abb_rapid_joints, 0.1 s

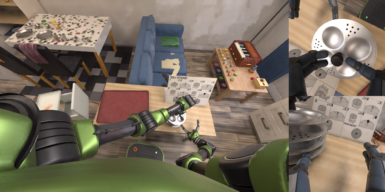R joints 61 -7 62 59 -91 -43, 400 -348 70, 95 12 -28, 20 -93 30, 126, tips 0 -75 146, 12 74 147, -12 74 147. L joints -51 36 44 -7 -104 -16, 439 -219 144, 10 -23 -97, -38 89 -25, 37, tips 0 28 130, 12 -27 130, -12 -27 131. Torso joints 798. Base. Camera 96 7 1006, 48 7 -87, 14 -99 0
T_ROB_R: MoveAbsJ [60.9,-7.1,62.0,59.0,-91.0,-42.8], vmax, fine, tool0;
T_ROB_R: g_MoveTo 126.1;
T_ROB_R: Set_thumb [0.0,-75.3,145.5];
T_ROB_R: Set_index [11.5,73.6,146.7];
T_ROB_R: Set_middle [-11.5,73.6,146.7];
T_ROB_L: MoveAbsJ [-51.2,35.8,43.6,-7.2,-104.1,-16.1], vmax, fine, tool0;
T_ROB_L: g_MoveTo 37.4;
T_ROB_L: Set_thumb [0.0,27.9,129.6];
T_ROB_L: Set_index [11.5,-26.6,130.5];
T_ROB_L: Set_middle [-11.5,-26.6,130.8];
Set_torso [798.0];
Set_base [0.0,0.0,0.0];

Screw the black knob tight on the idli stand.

T_ROB_R: MoveAbsJ [60.5,-7.5,62.2,58.5,-89.2,-43.8], vmax, fine, tool0;
T_ROB_R: Set_thumb [0.0,-78.5,143.7];
T_ROB_L: MoveAbsJ [-50.0,36.4,42.7,7.6,-104.1,16.6], vmax, fine, tool0;
T_ROB_L: g_MoveTo 37.6;
T_ROB_L: Set_thumb [0.0,27.9,129.7];
T_ROB_L: Set_index [11.5,-26.9,130.4];
T_ROB_L: Set_middle [-11.5,-26.9,130.7];
Set_base [0.2,0.0,0.0];
